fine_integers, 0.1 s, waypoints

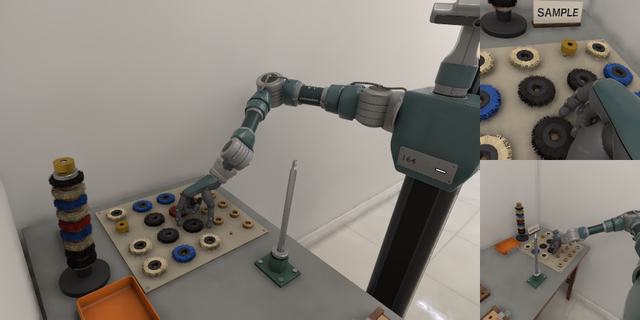R 554 -347 15, 26 32 -91, 77 -64 -1, 43, tips 15 7 125, 15 86 125, 6 44 74, -10 40 66, -21 39 59. Base. Camera 922 235 535, -60 -68 -43, -77 64 8
55437,-34701,1454,-26303,-12245,-5659,4294,1540,703,12461,1513,8639,12527,619,4355,7401,-966,3998,6641,-2138,3863,5921,0,0,0

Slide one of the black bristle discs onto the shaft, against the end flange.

55417,-34690,1474,-26260,-12209,-5766,3714,1538,1008,12461,1510,8142,12528,613,4354,7374,-969,4004,6658,-2117,3860,5918,-18,-5,7
